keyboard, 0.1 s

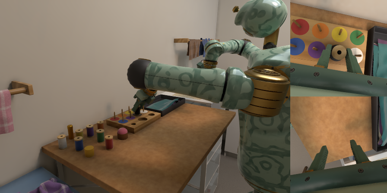R 311 235 988, -11 99 8, -79 -14 60, 55. L -43 314 925, -46 82 35, 61 0 79, 34. Base. Camera 1238, 0 26 96, 100 1 0

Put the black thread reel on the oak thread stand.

L> r5 z10
